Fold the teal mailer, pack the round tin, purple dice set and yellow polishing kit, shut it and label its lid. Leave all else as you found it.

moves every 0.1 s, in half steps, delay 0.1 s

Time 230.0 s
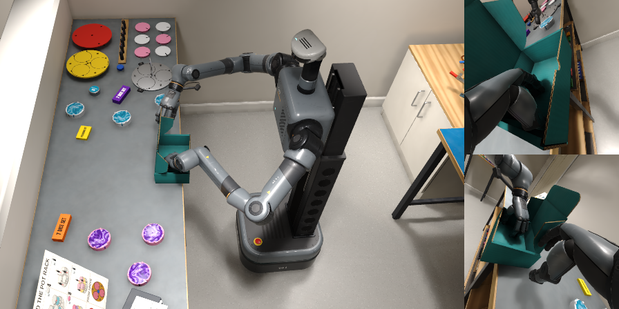C552 R452857576484593466462463415056t517510624i527582625m506583624r484584621e539837658 L464882527499600500561500421059t516493623i527418624m506418624r484416621e544830447

R505498464500534500500i500502500
R498498473500524500500 Lm500499500
R489504502500494500500i500503500
R480510532500464498500
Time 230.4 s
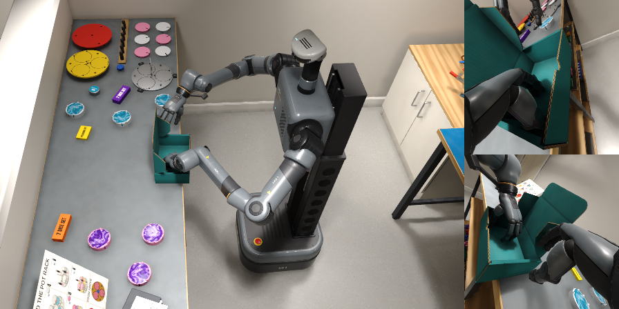C552 R454856571479593469448462423057t517510624i527583625m506582624r484584621e543840658 L464881526499600500561501421059t516492623i527417625m506417624r484416621e544830447

R458512562502446499500 Lt501495500i500501500
R448504572500444500500 Lt501494500i500502500m500501500
R471476561498464500500 Lt501493500
R503454546i500499500
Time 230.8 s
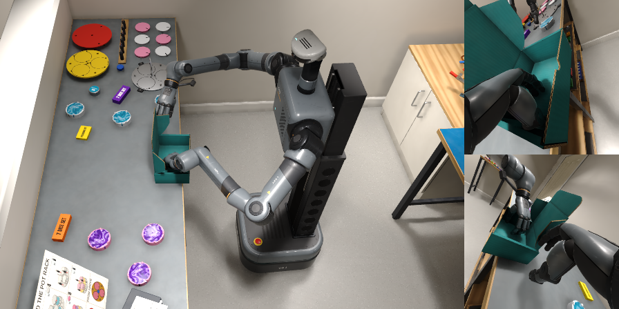C552 R448855584491593463478462410058t517510624i527584625m506583624r484584621e535832658 L464881526499600500561500421059t516493623i527418625m506418624r484416621e545830447

R521446542 Lt501494500
R521448540 L501534494
R508472525t500501500 Lt501496501i500502500
Lt501497501i500501500m500499500
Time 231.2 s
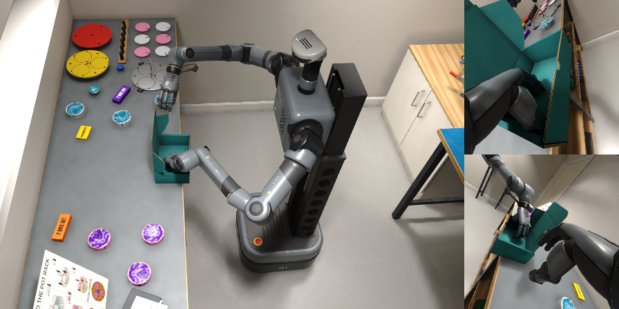C552 R452845592490593464478462410057t517510624i527584625m506583624r484584621e538828663 L464881526499600500561501421059t516492623i527417625m506418624r484416621e544830447

R492504498 L501534494
hold
Lt501495500
Lt501493500i500501500m500501500
R492506498 Li500502500
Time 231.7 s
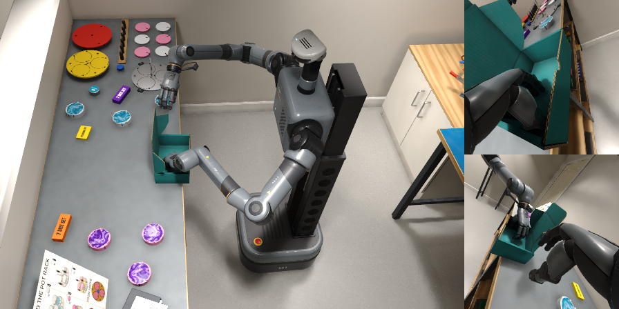C552 R452844592491593464478463410057t517510624i527584625m506583624r484584621e539828664 L464881527499600500561500421059t516493623i527418625m506417624r484416621e544830448

R488506497
R488506497 Lt501494500
Lt501495500i500501500m500500501
hold
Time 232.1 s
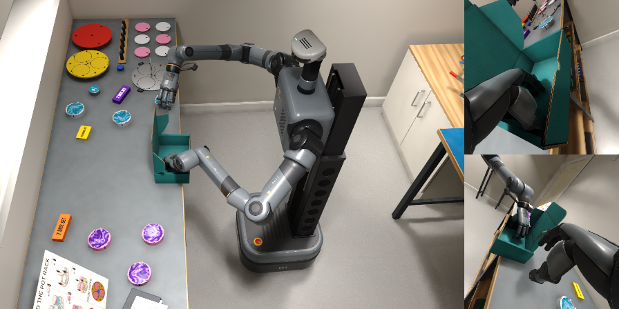C552 R451845592491593464478463410057t517510624i527584625m506583624r484584621e538828663 L464881527499600500561500421059t516493623i527418624m506418624r484416621e544830447

hold
Ri500501500 Lt501496500
Rt518509501i501511499m500506501r500501500
Rt545532493i503532493m500524502r499512500 Lm500499500
Rt553555476i505547481m500546494r497534495
Rt533569459i504540479m500552484r495550482
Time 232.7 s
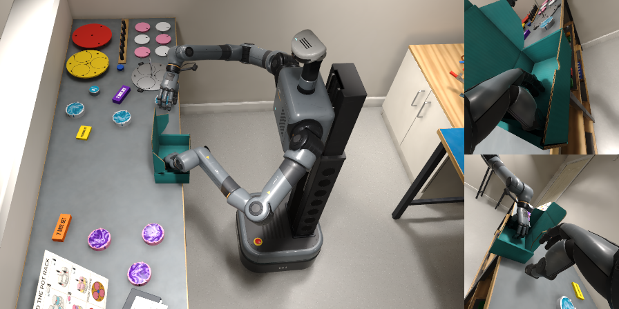C552 R451845592491593464478463410058t551528622i529606621m506600627r483592622e538828663 L464882527499600500561501421059t516493623i527417624m506418624r484416621e544830447

Rt497564457i503526480m500542477r496539482
Rt481541473m500523483r497525483 L501532494500498498500
Rt484518489i501506493m500511490r499511490
Rt492505498r499506494
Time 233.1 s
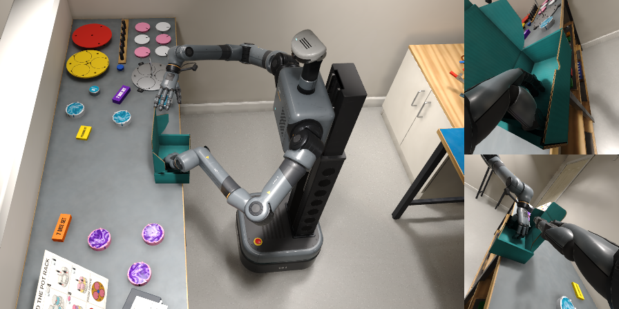C552 R451845592491593464478463410030t566598577i533640600m506649605r479639603e538828663 L464882526499600500562501421059t516493623i527417624m506417624r484416621e544830447

R498494493498506501500t497502499r500502497
R504458476495530505500 Lt501496501
R510428459492554506500 Li500500501
R508426442490558508500t501500500 Lt501496501
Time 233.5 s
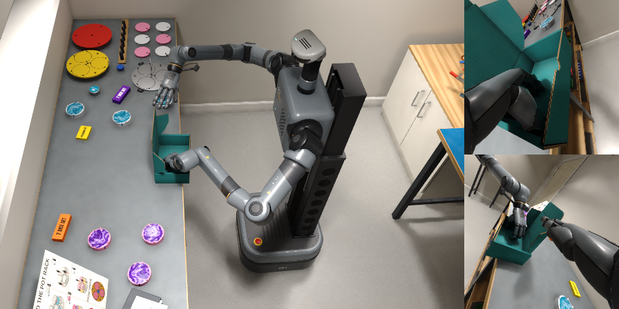C552 R452841590486592463470461413028t559603574i533642596m506653601r478644598e541827665 L464882527499600500562500421059t516493623i527418624m506418624r484416621e545830447

R500442432487550509500
R491462426487544509500
R491486418490542508500 Lt501495500i500501500m500501500
R491502409490540506500t498501500
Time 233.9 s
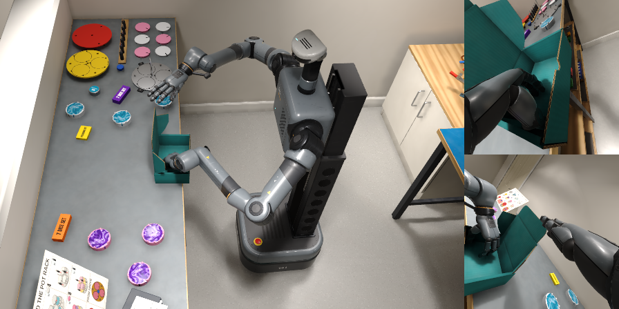C552 R453827577466588466442452434029t560602574i533642596m506653601r478644597e544825668 L464881526499600500562501421059t516493623i527418625m506417624r484416621e544830447

R489516399490540506500 Li500501500
R491526393492540508500
R502528424494528507500t501500500 Lt501495501
R513528470 Lt501496501i500501500
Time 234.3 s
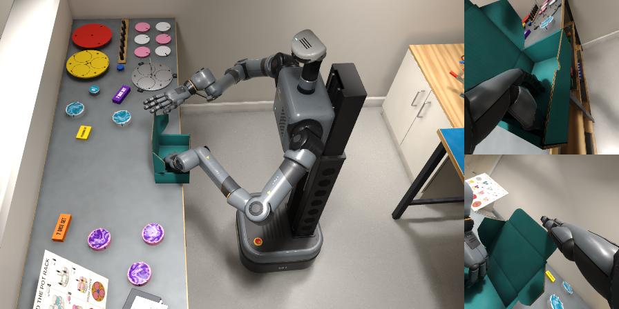C552 R451829556453584472428445457028t559603574i533642596m506653601r478644597e535844647 L464881526499600500562501421059t516493623i527418625m506417624r484416621e545830447

R521528499 Li500501500
R524522504t499500500 Lm500499500
R523516499 Lm500499500
R523514497
